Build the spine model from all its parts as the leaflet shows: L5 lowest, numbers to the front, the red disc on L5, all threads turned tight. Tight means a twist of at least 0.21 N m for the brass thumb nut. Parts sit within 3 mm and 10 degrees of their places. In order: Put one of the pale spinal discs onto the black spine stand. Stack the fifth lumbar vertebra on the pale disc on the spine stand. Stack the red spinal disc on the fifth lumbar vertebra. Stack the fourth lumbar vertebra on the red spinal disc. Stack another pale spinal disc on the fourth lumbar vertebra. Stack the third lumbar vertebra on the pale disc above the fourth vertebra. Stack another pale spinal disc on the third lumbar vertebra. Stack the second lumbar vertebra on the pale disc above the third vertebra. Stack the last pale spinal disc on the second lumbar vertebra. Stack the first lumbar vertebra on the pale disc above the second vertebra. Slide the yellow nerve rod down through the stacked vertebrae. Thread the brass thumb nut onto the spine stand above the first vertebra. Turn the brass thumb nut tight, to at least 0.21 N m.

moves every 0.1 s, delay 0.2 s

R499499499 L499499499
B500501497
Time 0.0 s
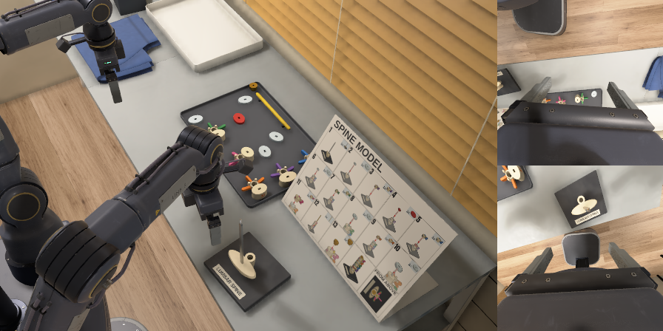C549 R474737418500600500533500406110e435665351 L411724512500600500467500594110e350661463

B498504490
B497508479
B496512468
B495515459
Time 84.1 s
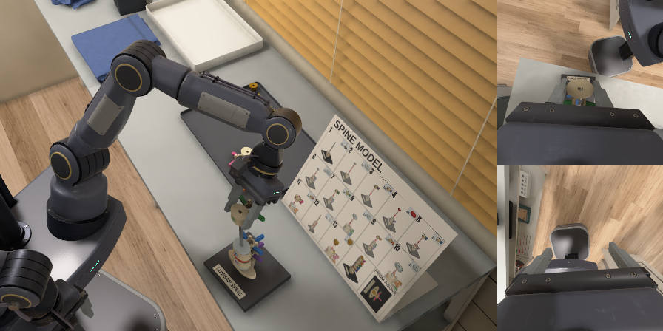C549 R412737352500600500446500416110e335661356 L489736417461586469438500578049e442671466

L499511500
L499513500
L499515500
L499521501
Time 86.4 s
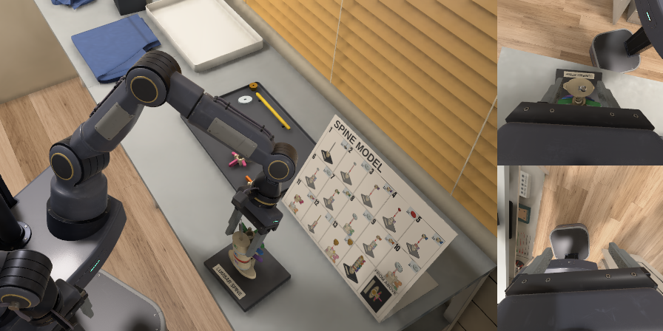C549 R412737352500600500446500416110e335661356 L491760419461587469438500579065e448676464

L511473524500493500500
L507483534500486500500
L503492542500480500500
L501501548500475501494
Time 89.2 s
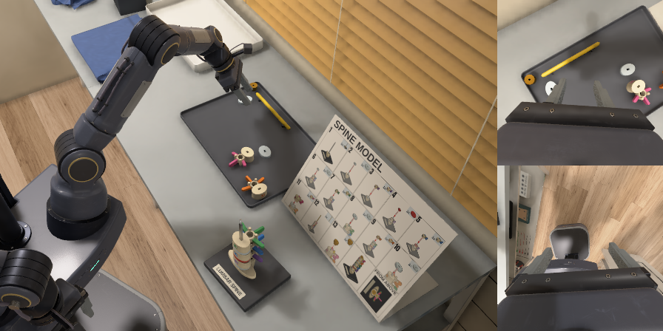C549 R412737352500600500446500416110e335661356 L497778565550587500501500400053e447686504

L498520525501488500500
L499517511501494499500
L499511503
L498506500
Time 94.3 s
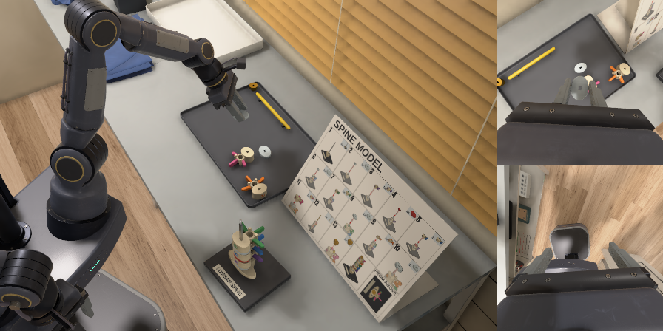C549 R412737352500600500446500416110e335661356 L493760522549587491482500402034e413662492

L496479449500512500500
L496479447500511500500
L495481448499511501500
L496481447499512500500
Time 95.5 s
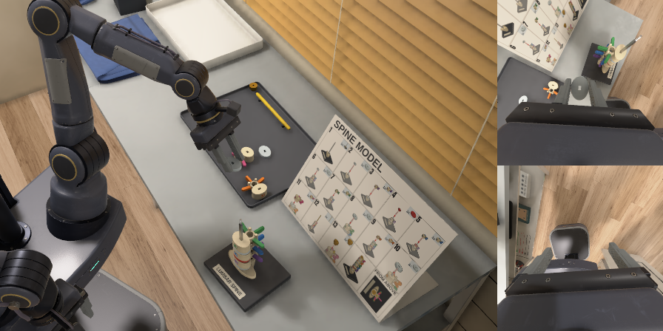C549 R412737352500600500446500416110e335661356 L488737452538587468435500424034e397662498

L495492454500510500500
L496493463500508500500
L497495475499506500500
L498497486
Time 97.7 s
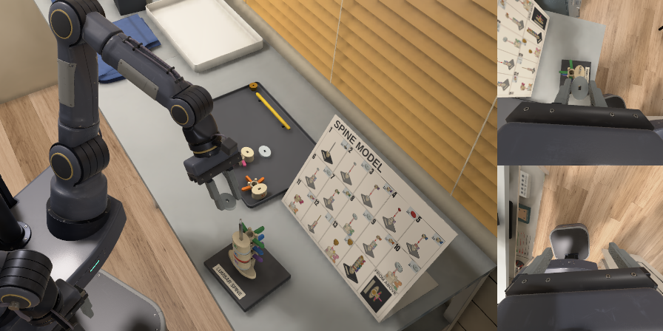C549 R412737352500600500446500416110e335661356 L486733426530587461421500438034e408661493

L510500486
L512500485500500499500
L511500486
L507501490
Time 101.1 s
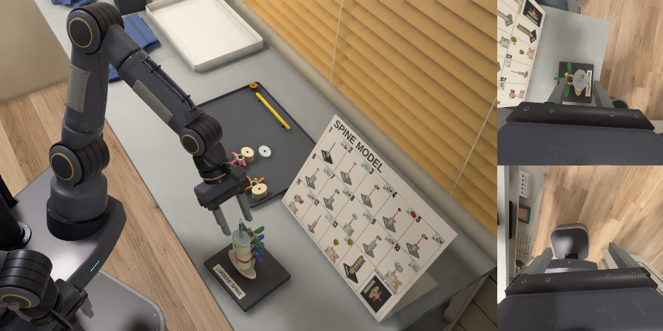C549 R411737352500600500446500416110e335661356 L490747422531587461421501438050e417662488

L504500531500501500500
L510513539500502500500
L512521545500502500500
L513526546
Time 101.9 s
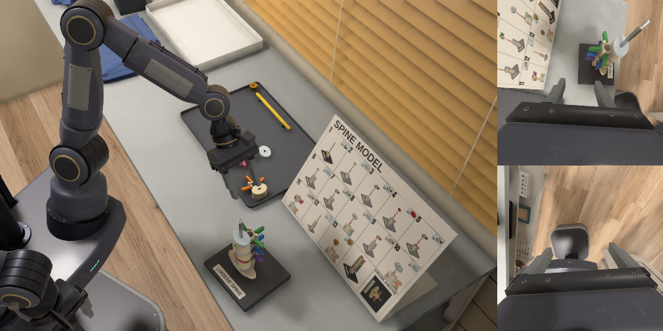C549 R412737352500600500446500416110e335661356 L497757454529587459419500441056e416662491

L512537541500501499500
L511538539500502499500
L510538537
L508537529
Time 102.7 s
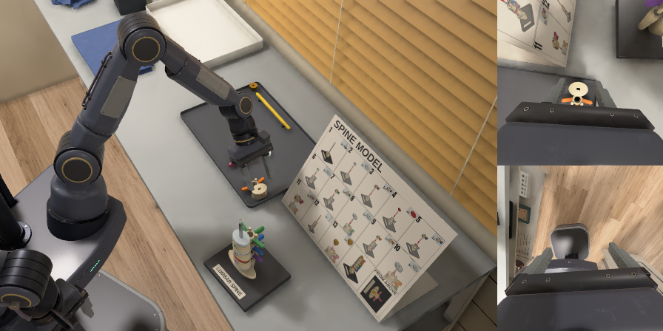C549 R412737352500600500446500416110e335661356 L505786480528586458417500444056e440675494

L499502500
L499500500500501500500
hold
hold
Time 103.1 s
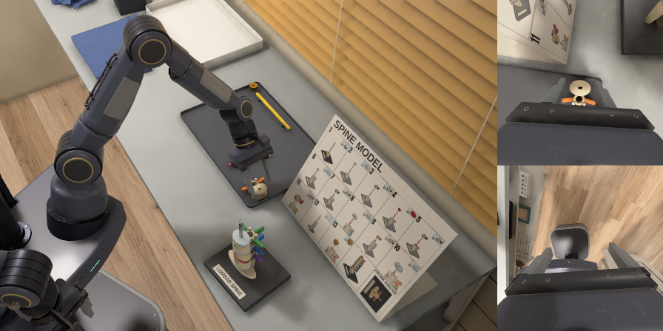C549 R412737352500600500446500416110e335661356 L505789481528586458417500444056e441676495

hold
hold
L499499499
hold
L499499499
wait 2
L498503499
L498508499
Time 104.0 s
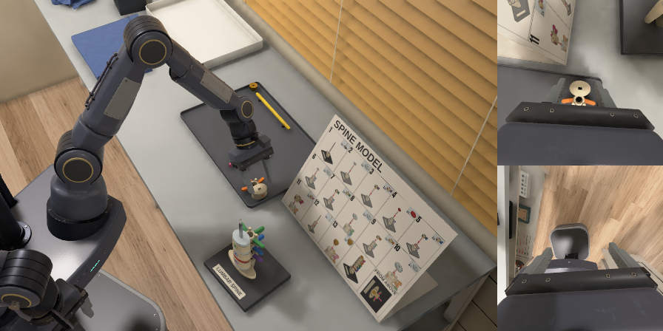C549 R412737352500600500446500416110e335661356 L505789480528586458417500445056e441676494

L498515500
L498518501
L499515500
L499510500
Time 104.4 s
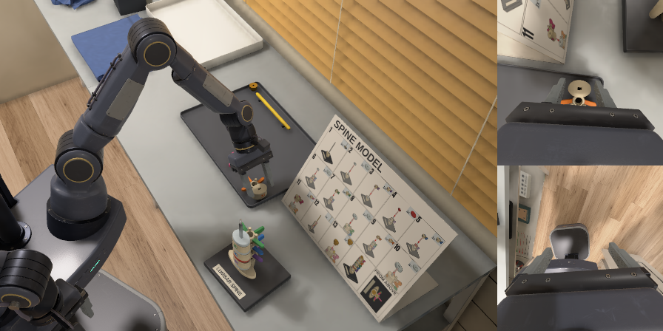C549 R412737352500600500446500416110e335661356 L505793480528586458417500445056e443678495

L499504500
L499501500
hold
hold
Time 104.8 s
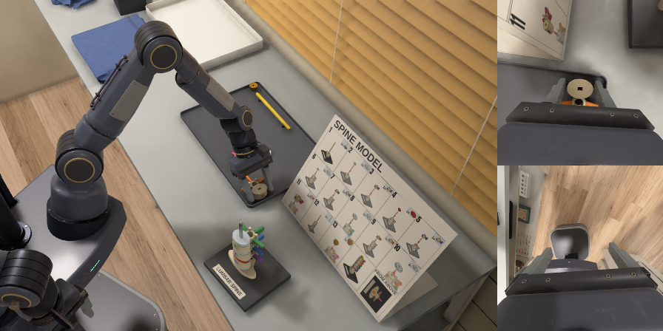C549 R412737352500600500446500416110e335661356 L505797480528586458417500445056e446681496

hold
L499499500500500500494
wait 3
L499499500500500500494
hold
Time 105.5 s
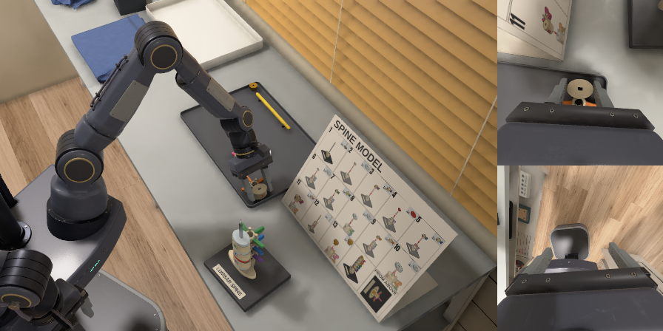C549 R412737352500600500446500416110e335661356 L505797480528586458417500445050e446681496

L499499500500500500494
hold
L499496500
L499491500
L498482498501502500500
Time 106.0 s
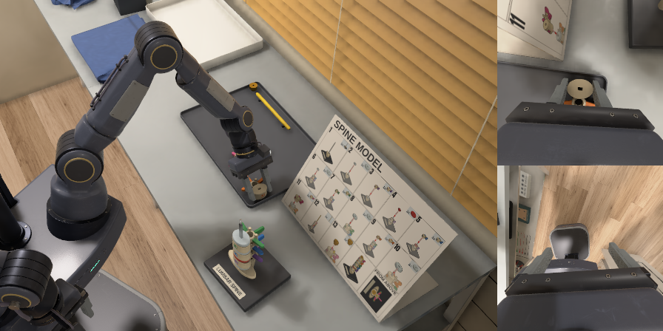C549 R412737352500600500446500416110e335661356 L505797480528586458417500444046e446681496

L498471494501504500500
L498462486500509500500
L497457477499516500500
L495455470500521500500
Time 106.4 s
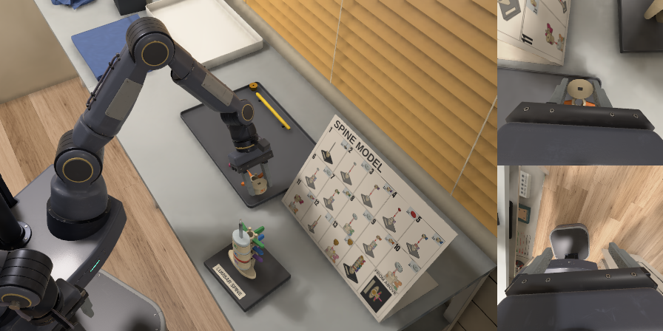C549 R412737352500600500446500416110e335661356 L505786477525587457413500450046e441675493

L494454466500524500500
L494455464500526500500
L494455463499527500500
L494457463499527500500
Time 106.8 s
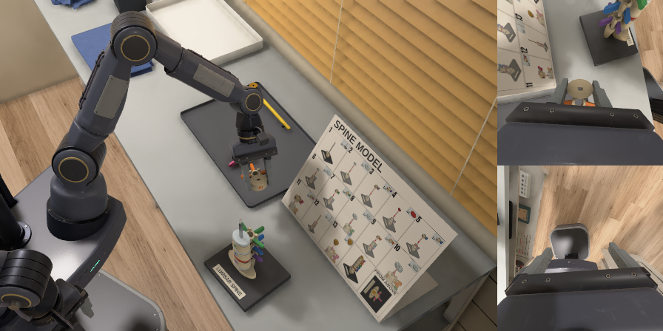C549 R412737352500600500446500416110e335661356 L503770466512587452403500477046e435671490

L494458462500528500500
L494460461500529500500
L494462460500530500500
L493465459500531501500
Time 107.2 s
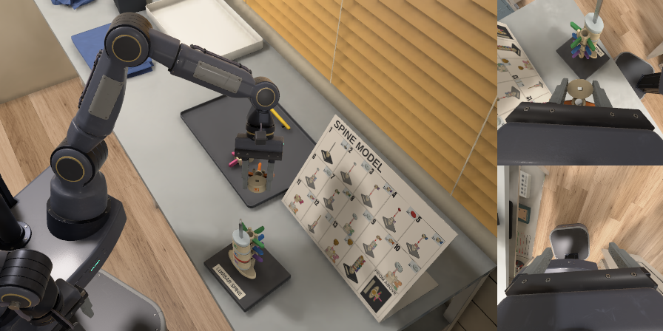C549 R412737352500600500446500416110e335661356 L500750448489587452403500523046e435669486

L493468458499532501500
L494474462499530500500
L495481467499526500500
L495488475500519500500
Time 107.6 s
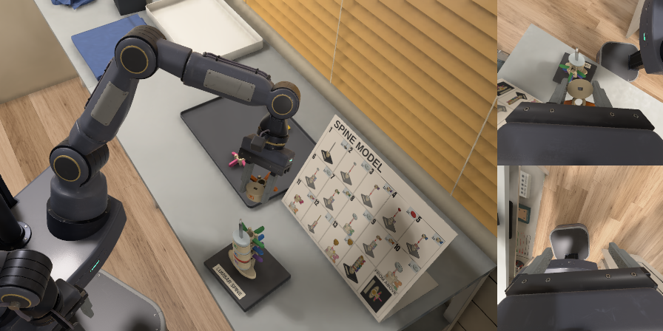C549 R412737352500600500446500416110e335661356 L498736431468587461423500563046e443673478

L497493484500512500500
L498496492500507500500
L498498497
hold
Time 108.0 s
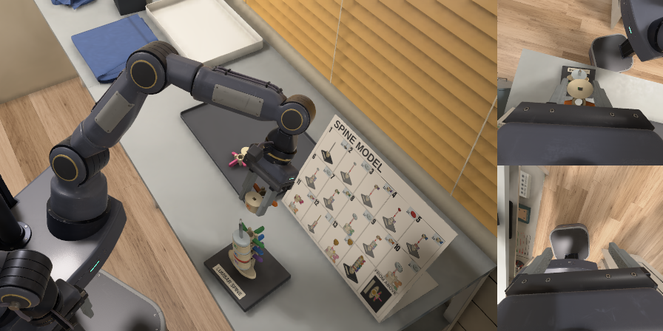C549 R412737352500600500446500416110e335661356 L497733423461587469437500578046e448676472

L499499500
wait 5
L499499501
hold
hold
hold
L494499497
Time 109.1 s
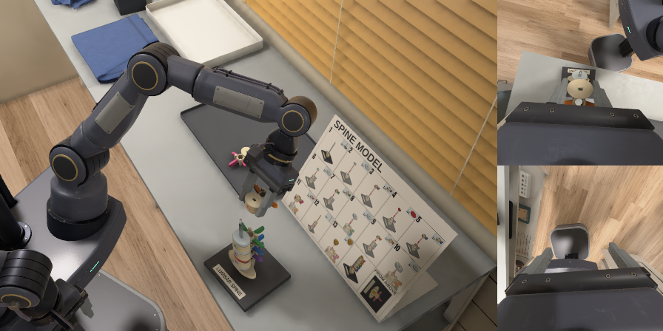C549 R412737352500600500446500416110e335661356 L497733423461587469438500578046e448676472

L489500493
L484499489
L482500488
L485501490
L491504494
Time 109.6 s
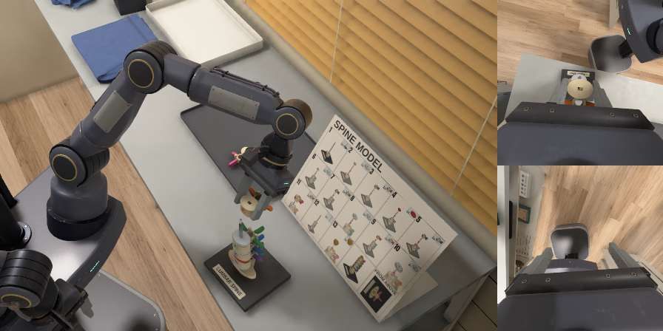C549 R412737352500600500446500416110e335661356 L493733420461587469438500578046e445674472

L496505497
L498505499
L499505500
L499506501
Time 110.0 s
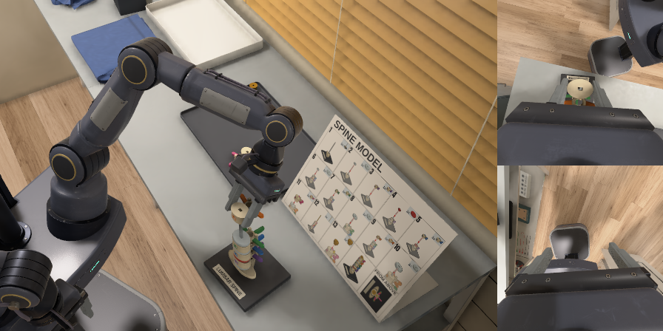C549 R412737352500600500446500416110e335661356 L490735418461587469438500578046e444673472

L499508501
L499510501
L499513500
L499515500
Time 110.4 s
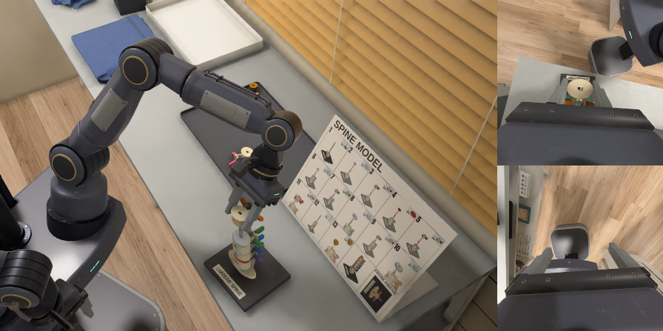C549 R412737352500600500446500416110e335661356 L490738418461586469438500578046e444673472

L499519500
L499523501
L499521501
L499517501
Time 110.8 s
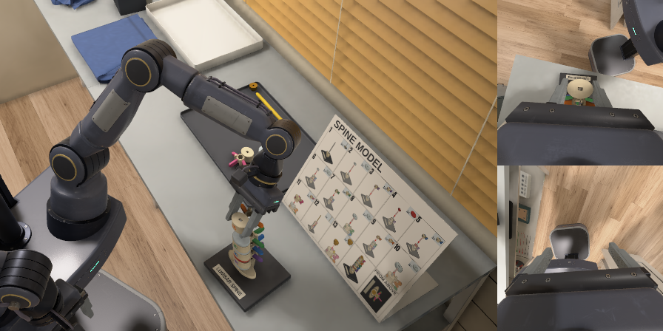C549 R412737352500600500446500416110e335661356 L490746417461586469438500578046e446675472

L499513501
L498509501500501500516
L498505501
hold
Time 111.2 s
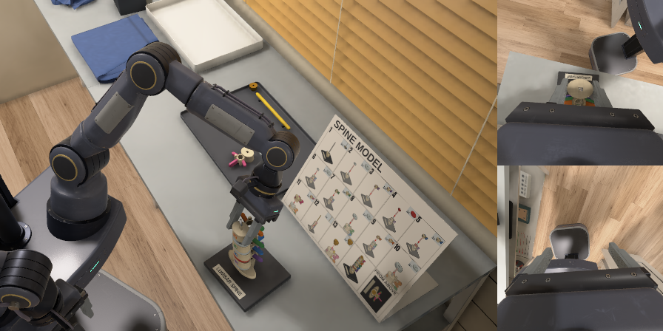C549 R412737352500600500446500416110e335661356 L490753417461586469438500578046e448676471

hold
hold
hold
hold
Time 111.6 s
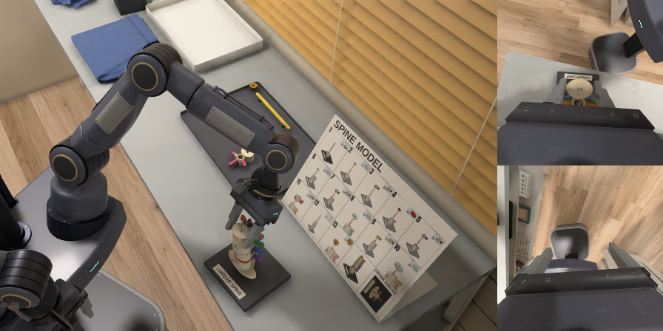C549 R411737352500600500446500416110e335661356 L489754418460586469438500579062e448676471

hold
L501494501
L504489504
L508480507
L511473511500500500503
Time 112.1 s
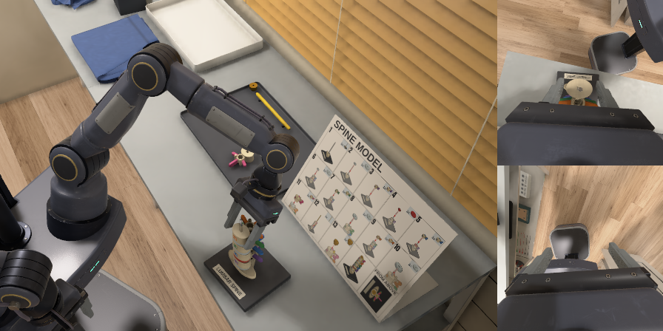C549 R412737352500600500446500416110e335661356 L490753418460586469438500579062e448676471

L513470516
L513472523501501499500
L510481534501502498500
L507491543502503497500
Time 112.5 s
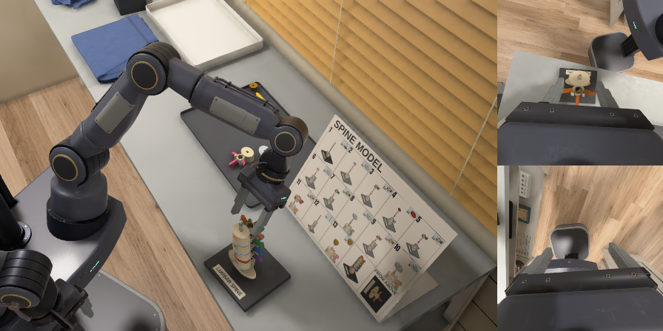C549 R412737352500600500446500416110e335661356 L495742423460587469438500579065e448676473

L505499550503504497500
L504504554503505497500
L503508555503505496500
L504511555503505496500
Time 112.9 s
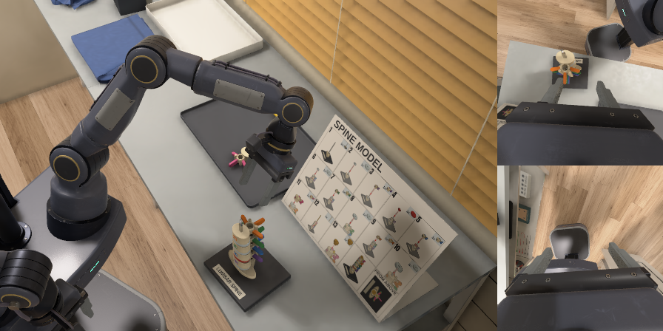C549 R411737352500600500446500416110e335661356 L499739442463589474442500582065e445675479

L504513554502504496500
L504516553502504496500
L504519553503504496500
L503522551503505496500
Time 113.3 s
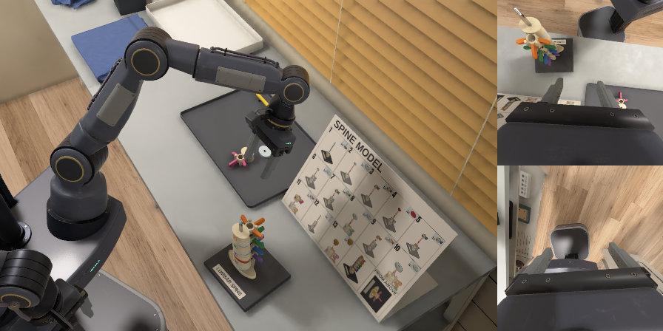C549 R412737352500600500446500416110e335661356 L501744465466592479447501585065e444675485

L503526550503505496500
L503527548502504496500
L504530547502504497500
L504531544502504497500
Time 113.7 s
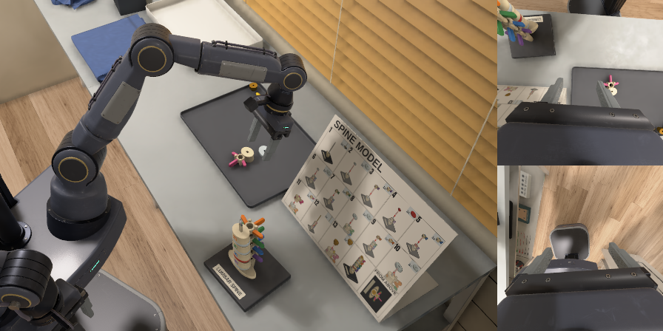C549 R412737352500600500446500416110e335661356 L503754487470594484453500589065e446678490

L503534542502503496500e509515516
L503535542502503496500
L502537541502503496500
L503537536502503497500
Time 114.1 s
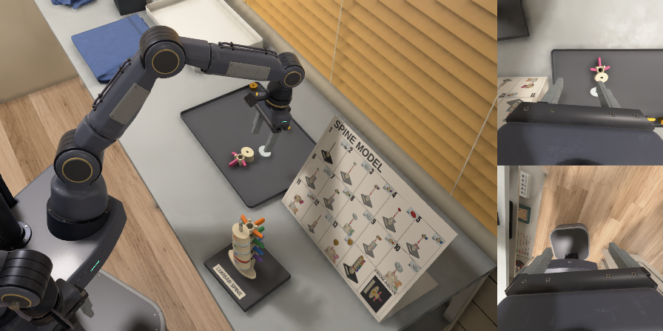C549 R412737352500600500446500416110e335661356 L505769505474596488458500591065e450685496

L502535528501502497500
L501532519501502498500
L499521509
L499513503
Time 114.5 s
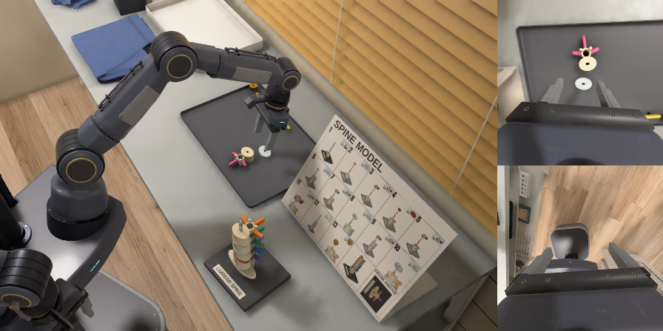C549 R412737352500600500446500416110e335661356 L507784519477597490462501592065e455693501

L499505500
L499502499
hold
hold
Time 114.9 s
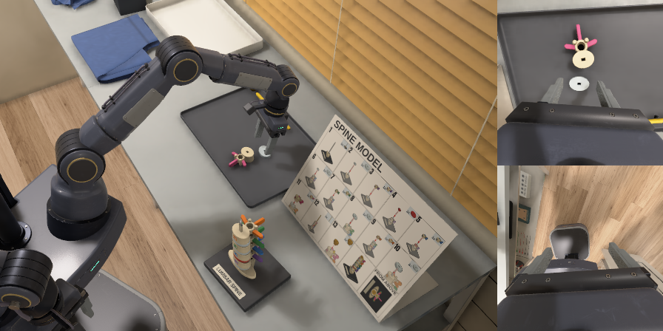C549 R412737352500600500446500416110e335661356 L507790521477597491462500593065e456695501

L499499500
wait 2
L499503500
L499508500
L499513499500501500500
L498516499
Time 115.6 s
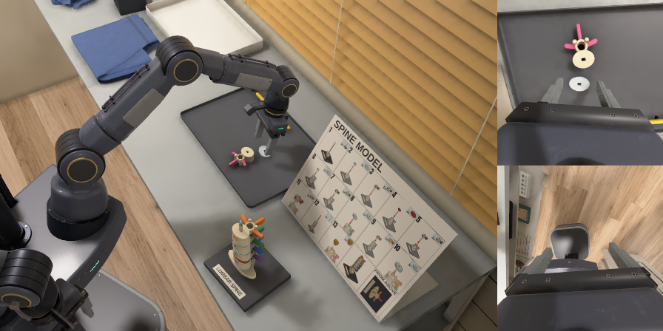C549 R412737352500600500446500416110e335661356 L507791521477597491462500593065e457696502

L498513499
L499508500
L499504500
L499501500
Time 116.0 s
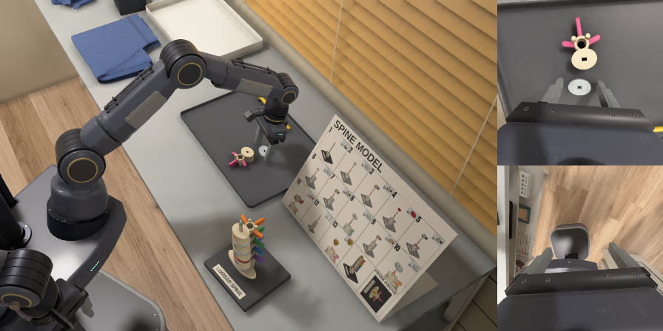C549 R412737352500600500446500416110e335661356 L507797521477597491463500593065e458698502

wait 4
L499498499
hold
hold
hold
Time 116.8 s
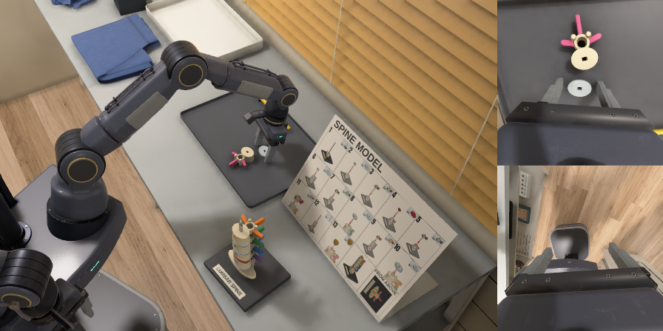C549 R412737352500600500446500416110e335661356 L507798521477597491463500593065e458699502

L499499500500500500494
hold
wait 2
L499499499500500499494
hold
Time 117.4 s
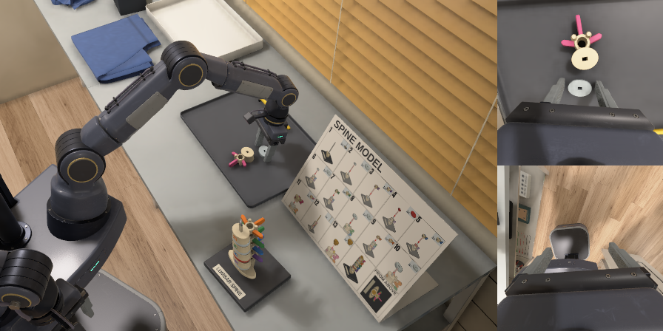C549 R412737352500600500446500416110e335661356 L507798521477597491463500593059e458699502

L499499500500500500494
L499499500
L499499500500500500494
hold
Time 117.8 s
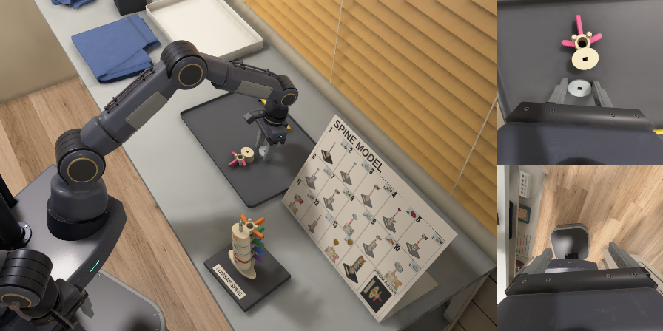C549 R412737352500600500446500416110e335661356 L507798520477597491463500593048e458698502

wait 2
L499496500
L499492500
L498483497
L498474493
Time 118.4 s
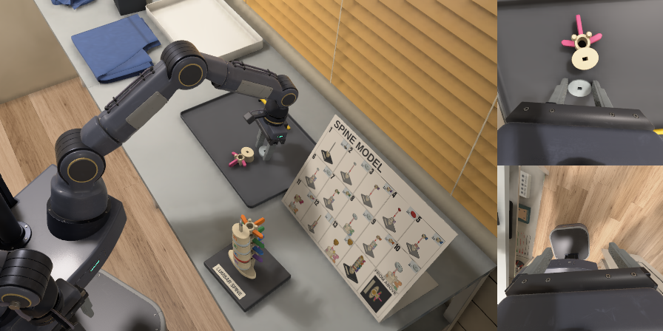C549 R412737352500600500446500416110e335661356 L507797521478597491463500593047e458698502

L497466484500499500500
L495464472500497500500
L494463463500497500500
L494465459500497500500
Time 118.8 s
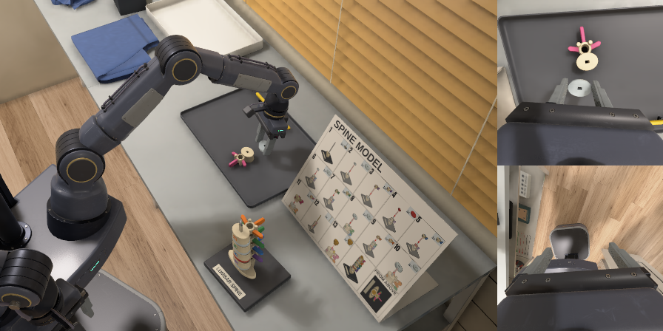C549 R412737352500600500446500416110e335661356 L506786516478597491462500592047e453689498

L494466457500496500500
L494467456500496501500
L494467456499497501500
L494468456499497500500
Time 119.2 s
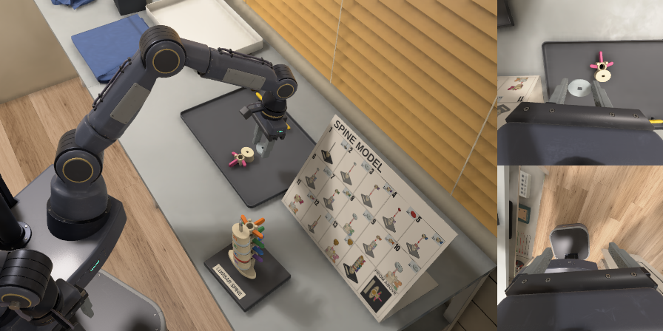C549 R412737352500600500446500416110e335661356 L504773501479597490458500591047e448681493

L494469456500496500500
L494469454500496500500
L493471454499496500500
L493472454499496500500
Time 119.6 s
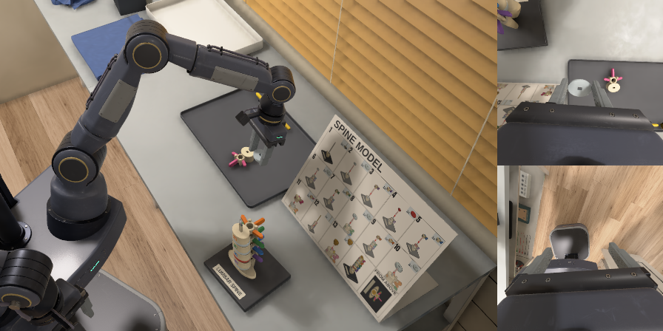C549 R412737352500600500446500416110e335661356 L502758480479597489452499588047e440673487

L494473453500496500500
L494474452500496500500
L493476451500496500500
L493477452499496500500
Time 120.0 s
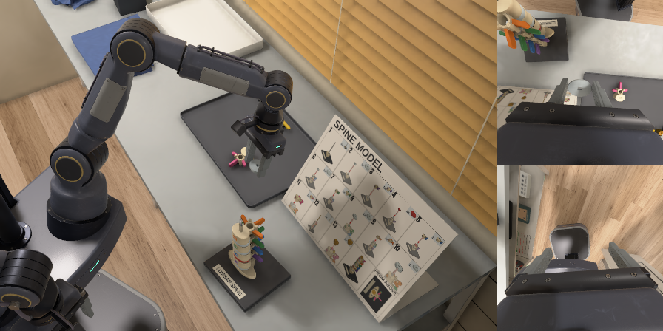C549 R412737352500600500446500416110e335661356 L499747460480597488447500585047e437670482

L494479450499496500500
L494482449500496500500
L494485453500496500500
L494488459499497500500
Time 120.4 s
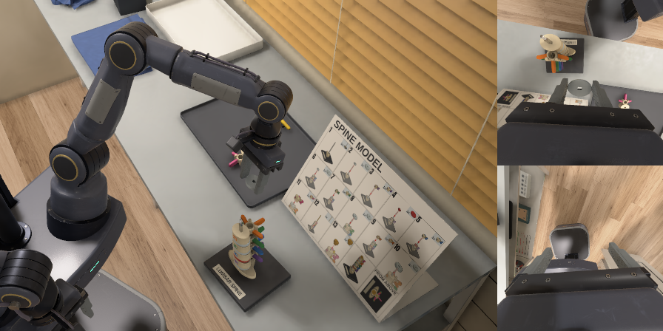C549 R412737352500600500446500416110e335661356 L497739442480597486443500582047e437669478

L495492470499498500500
L497495482
L498497491500499500500
L499498496
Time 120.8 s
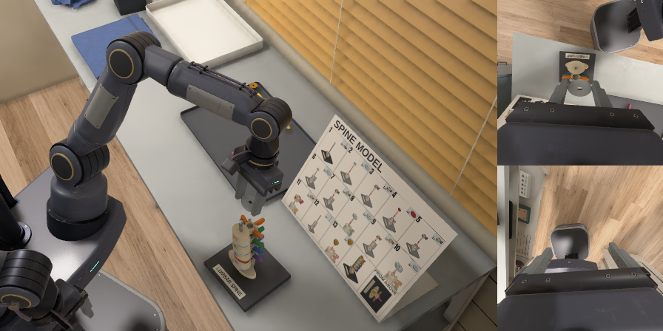C549 R412737352500600500446500416110e335661356 L495734424481597485439500579047e439670472

hold
L499500500
hold
hold
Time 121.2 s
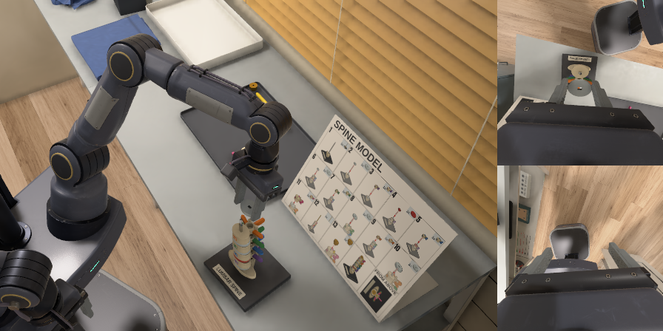C549 R412737352500600500446500416110e335661356 L495733421481597485438500579047e439670471

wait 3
L499499501
hold
L499500501
hold
hold
L496499498
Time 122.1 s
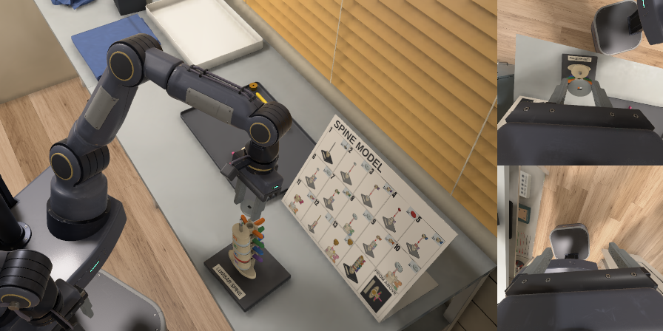C549 R412737352500600500446500416110e335661356 L495733422481597485438500579047e439670471

L493499496
L489499492
L487499491
L489501493
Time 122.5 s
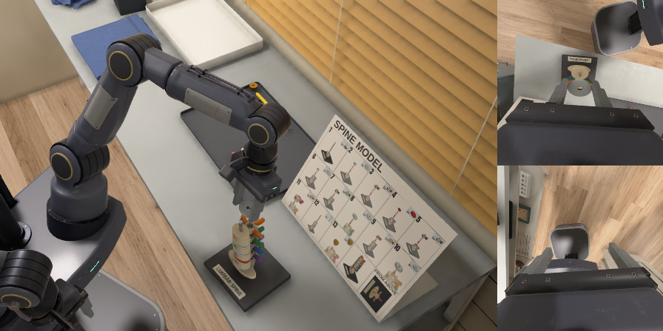C549 R412737352500600500446500416110e335661356 L494734421481597485438500579047e439669471

L494504496e501500503
L497505498
L499505500
L499505500
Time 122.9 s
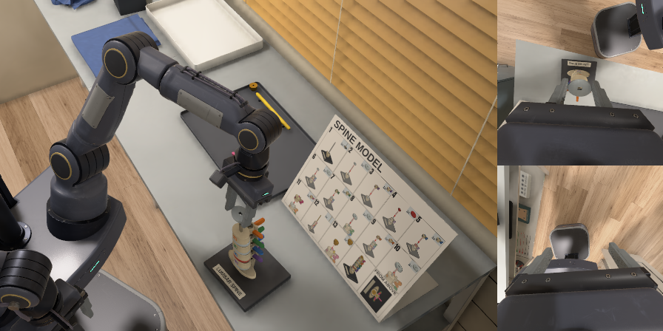C549 R411737352500600500446500416110e335661356 L490735418481597485438500579047e438669472

L499506500
L499508501
L499510501
L499512500
